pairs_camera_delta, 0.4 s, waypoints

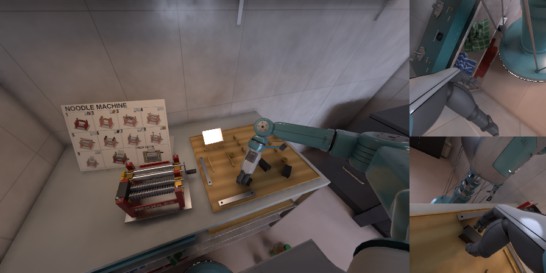R 172 172 577, 0 73 69, -62 54 -57, 39, tips 15 20 124, 21 73 125, 4 74 126. L -308 700 352, -14 95 29, 6 30 -95, 96, tips 15 12 123, 21 -106 124, 4 -106 125. Base. Head -17 43. Camera 1360, 0 -73 -69

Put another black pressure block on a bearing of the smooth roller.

R: position x=+0 y=+2 z=+3 rotation rx=+0.1 ry=+0.0 rz=+0.0 grip=-3 thumb thumb_x=+0 thumb_y=+2 thumb_z=+0 index index_x=+0 index_y=-2 index_z=+0 middle middle_x=+0 middle_y=-3 middle_z=+0 | L: position x=+0 y=+0 z=+0 thumb thumb_x=+0 thumb_y=+0 thumb_z=+0
